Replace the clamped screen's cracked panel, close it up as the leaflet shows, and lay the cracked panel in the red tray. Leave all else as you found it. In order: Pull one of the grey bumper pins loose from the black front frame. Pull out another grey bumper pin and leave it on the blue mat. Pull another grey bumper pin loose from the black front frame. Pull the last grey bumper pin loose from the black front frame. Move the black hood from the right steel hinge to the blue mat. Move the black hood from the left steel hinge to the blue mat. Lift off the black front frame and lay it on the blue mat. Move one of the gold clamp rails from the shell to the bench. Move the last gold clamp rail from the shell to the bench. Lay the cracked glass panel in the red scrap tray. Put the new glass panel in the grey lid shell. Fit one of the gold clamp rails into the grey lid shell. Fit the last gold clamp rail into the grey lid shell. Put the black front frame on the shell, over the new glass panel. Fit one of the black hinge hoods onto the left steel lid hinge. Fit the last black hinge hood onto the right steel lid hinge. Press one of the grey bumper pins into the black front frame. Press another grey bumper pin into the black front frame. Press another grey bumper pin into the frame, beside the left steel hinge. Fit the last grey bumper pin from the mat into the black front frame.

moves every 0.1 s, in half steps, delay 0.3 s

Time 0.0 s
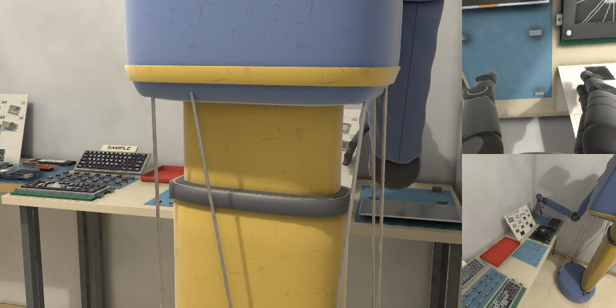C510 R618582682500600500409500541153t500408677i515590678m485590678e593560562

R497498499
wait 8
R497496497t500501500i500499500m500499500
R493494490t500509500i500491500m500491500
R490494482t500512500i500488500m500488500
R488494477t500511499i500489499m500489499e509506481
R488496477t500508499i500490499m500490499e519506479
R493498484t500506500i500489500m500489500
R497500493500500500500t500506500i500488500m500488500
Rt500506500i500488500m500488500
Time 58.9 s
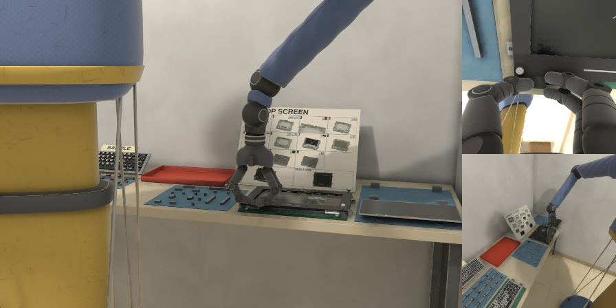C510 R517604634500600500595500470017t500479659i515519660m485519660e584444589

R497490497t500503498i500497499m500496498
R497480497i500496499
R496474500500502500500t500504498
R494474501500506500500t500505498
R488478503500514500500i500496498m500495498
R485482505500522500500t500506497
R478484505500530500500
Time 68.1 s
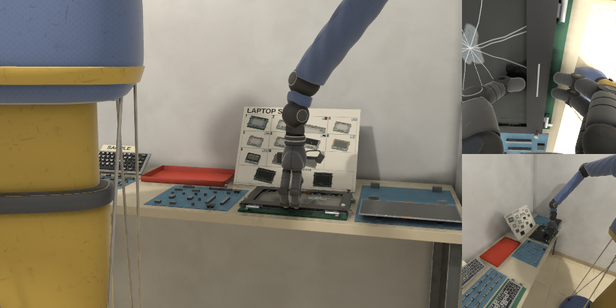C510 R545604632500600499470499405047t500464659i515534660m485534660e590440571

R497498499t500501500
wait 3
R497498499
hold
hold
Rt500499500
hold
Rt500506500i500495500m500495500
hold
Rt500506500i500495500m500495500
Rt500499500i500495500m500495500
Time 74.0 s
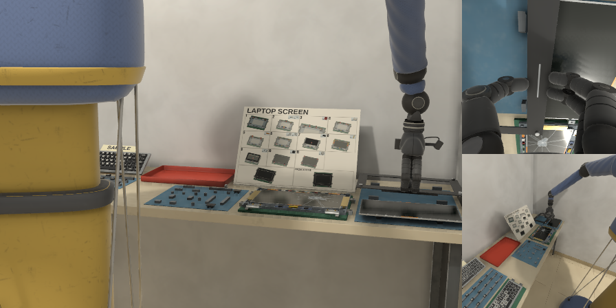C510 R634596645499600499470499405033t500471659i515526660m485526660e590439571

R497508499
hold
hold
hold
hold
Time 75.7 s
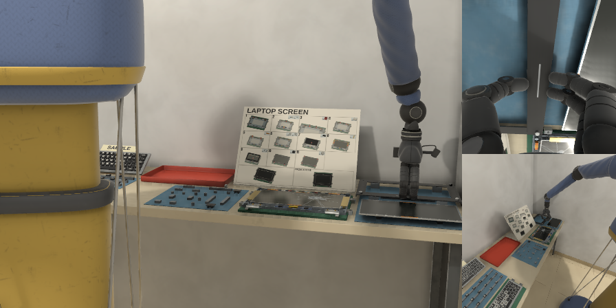C510 R636604654499600499470499405033t500471659i515526660m485526660e586445584

hold
R498502496t500502499i500499500m500499500
Rt500500501i500499500m500499500
Rt500498500i500502500m500502500
Rt500497500i500503500m500503500
Rt500495500i500505500m500505500
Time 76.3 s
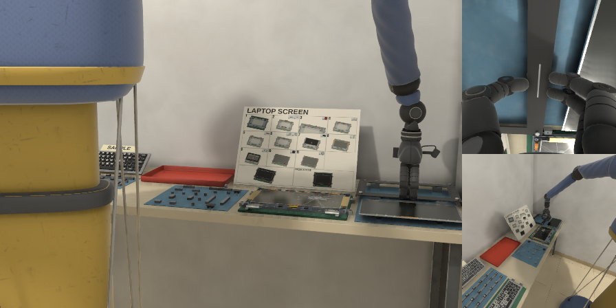C510 R636604654500600499470499405033t500471658i515526660m485526660e586445585

Rt500494501i500507500m500507500
Rt500496500i500505500m500505500
Rt500499500
R497488497
R497480497t500501500
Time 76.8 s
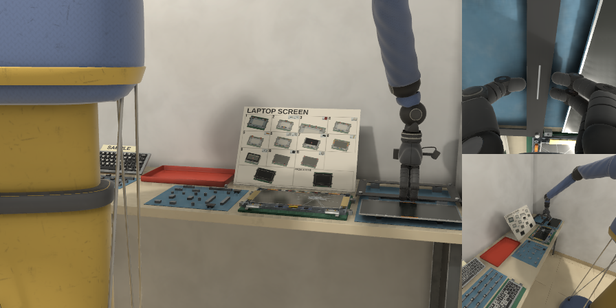C510 R636605654500600499470499405043t500466659i515531660m485531660e586446585

R492478497500504500500t500507500i500492500m500492500
R485480496500512500500t500511500i500488500m500488500
R476480495500522500500t500506500
R468476492500532500500t500503500i500495500m500495500
R460472489500536500500t500501500i500498500m500498500
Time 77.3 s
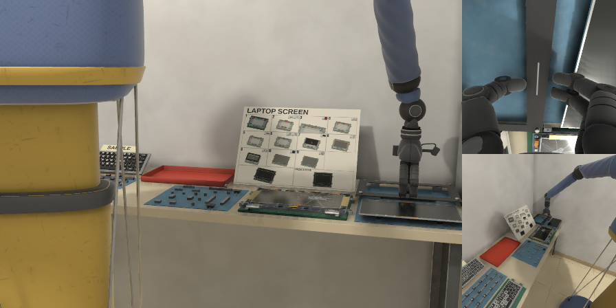C510 R636603653500600500469500405043t500466659i515532660m485532660e587444583

R452472490500538500500t500502500
R451478488500540500500t500503500
R455484491501540502500t500501499i500498500m500498500
R458490490499538503500t500502500i500500501m500500501
R457494492499538503500t500502499i500498500m500498500
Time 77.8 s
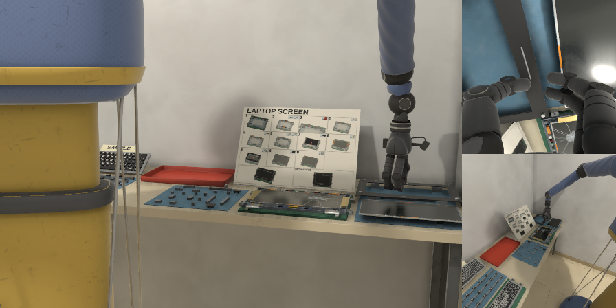C510 R626597652500600500441500419025t500474659i515522660m485522660e589440575

R455496491498540501500t500501500i500501500m500501500
R453496488500540500500
R451496488500540500500i500501500m500501500
R451496487500538500500
R450496489501538502500
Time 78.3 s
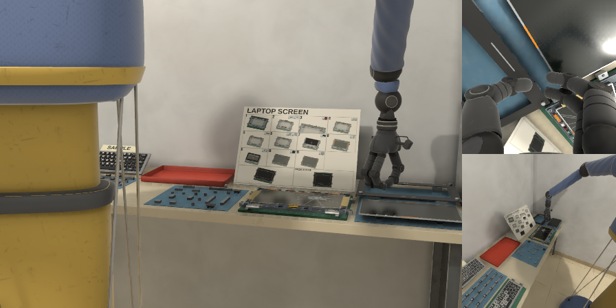C510 R616595650500600500418500442021t500477658i515521660m485521660e590438570

R450496489501540502500
R452496490498540501500
R454496490498538501500
R452496490500538500500
R451496488500538500500
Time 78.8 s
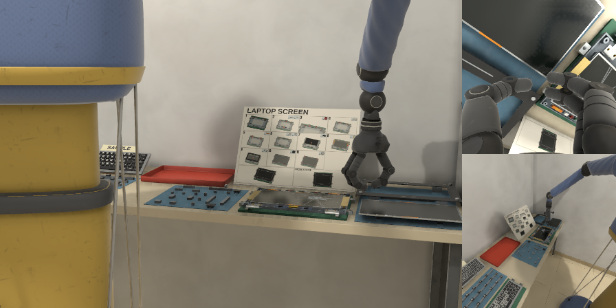C510 R603595647500600500402500478023t500477658i515522660m485522660e591436566

R453500488501538502500
R457504491501536502500
R464506492500532500500
R469508494498526501500
R481512495500518500500
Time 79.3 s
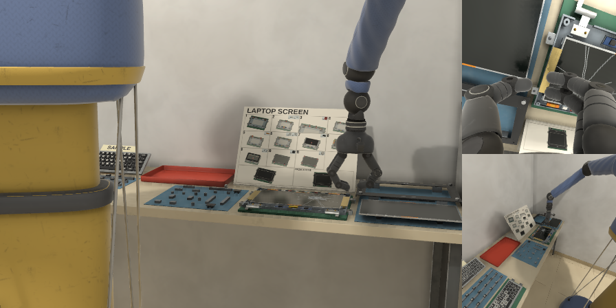C510 R591596645500600500401500513023t500477658i515522660m485522660e591436564

R489514496500510500500
R494512496
hold
hold
hold
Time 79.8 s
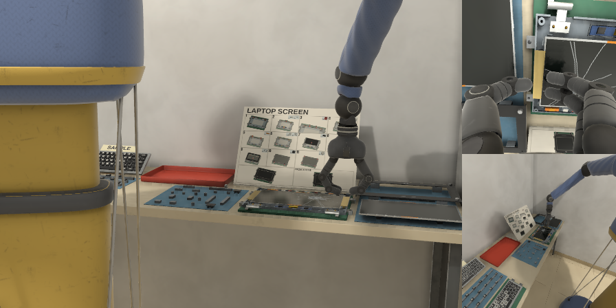C510 R586599644500600500405500530023t500477658i515522660m485522660e591437566

R499504498
R502514499
R502518499
R500516500
R497512499
R497508497
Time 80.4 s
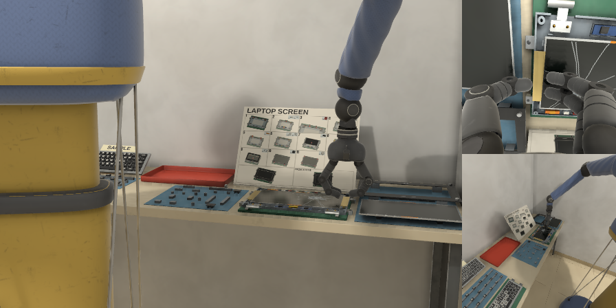C510 R586601644500600499405500530023t500477658i515522660m485522660e591438567

hold
hold
Rt500504500i500497501m500497501
Rt500505500i500496501m500496501
Ri500496501m500496501
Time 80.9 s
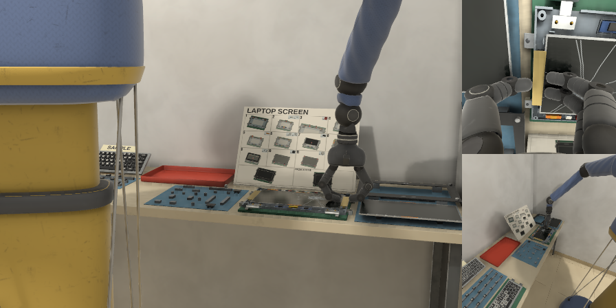C510 R586605645500600500405500530022t500477658i515521659m485521659e590439569

R501500497500500500500t500499500i500496500m500496500
Ri500496500m500496500
Ri500496500m500496500
Rt500501500i500500501m500501501
Rt500503499i500499500m500499500
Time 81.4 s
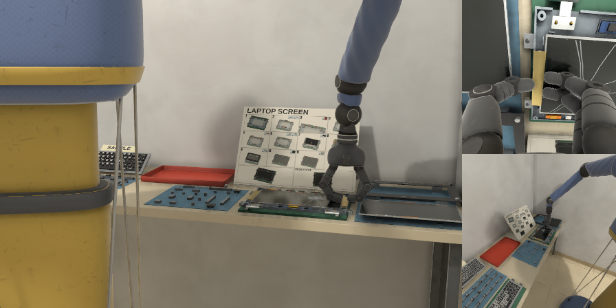C510 R586605645500600500405500530013t500481658i515517660m485516659e590439569

hold
Rt500503499m500498500
R501498497
R501492497i500498499
R498486496
R497478497i500497499m500497499
R491474500500498500500t500503499
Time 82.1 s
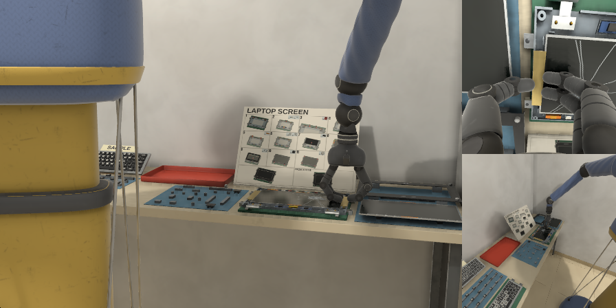C510 R586605645499600500405500530012t500481658i515515660m485515660e590439569

R475470502500492500500
R455468507500486500500
R432468510500480500500
R416472513500476500500
R400482515500472500500
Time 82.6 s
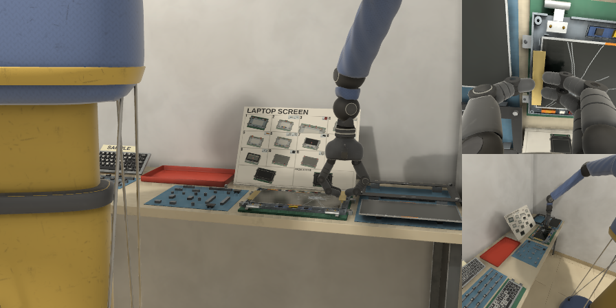C510 R583599645500600500404500527011t500482659i515515660m485515660e591437567

R391492519500470500500e492512547
R384498518500468500500e486514558
R374496522500466500500
R374496520500468500500
R383498516500470500500m500498499
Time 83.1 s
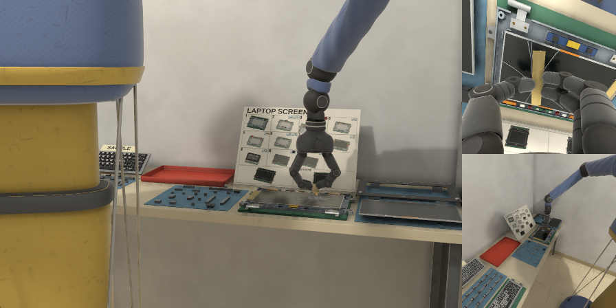C510 R561595649500600500400500505010t500482659i515514660m485514660e590438571

R381496517499468503500t500502499
R382496519499468503500i500498499
R384496518500468500500e467520580
R384498518500468500500
R382496521500468500500
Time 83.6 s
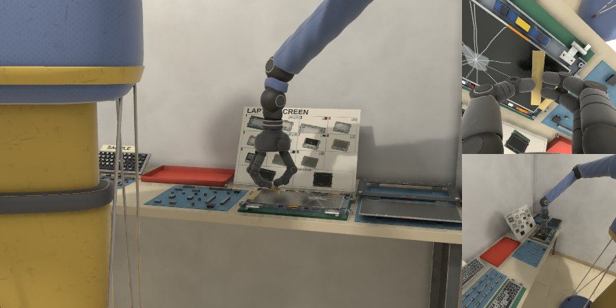C510 R528595655499600500403499475009t500483658i515514660m485514660e585443587

R381496517500470500500t500502499
R381496517500470500500i500499500m500498500e450526585
R381498517500468500500t500501500i500499500e444524588
R384498518500468500500t500504501i500497501m500496501e438522588
R384496520500470500500i500497501e436520584
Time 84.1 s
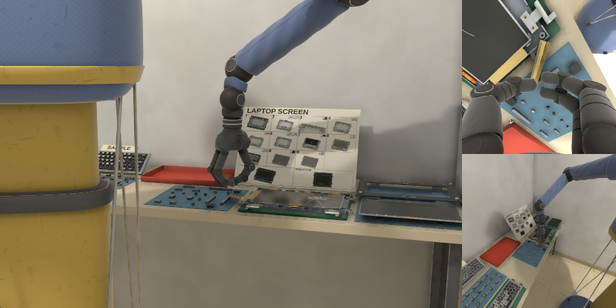C510 R498595660500600500414500449005t500485657i515512659m485512659e575449608

R382496519500468500500t500504501i500496501m500496501e430520585
R403496514500474500500t500504500e440516568
R448496505t500501499i500499499m500499499
Rt500502499i500498499m500497499
R503496497501500502500t500502499i500498499
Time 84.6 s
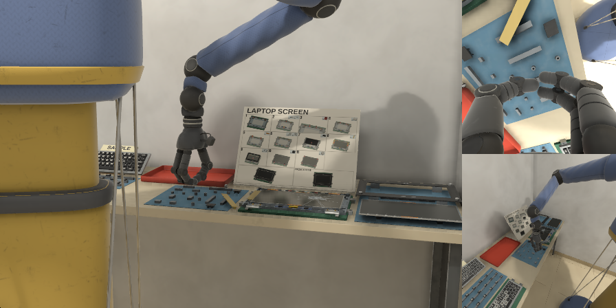C510 R468595666500600500432500426000t500489659i515508660m485508660e558455632

hold
Rm500499499
R496498500t500501500
R499498498t500499500i500500501m500501500
R508496494500504500500t500495501i500505501m500505501
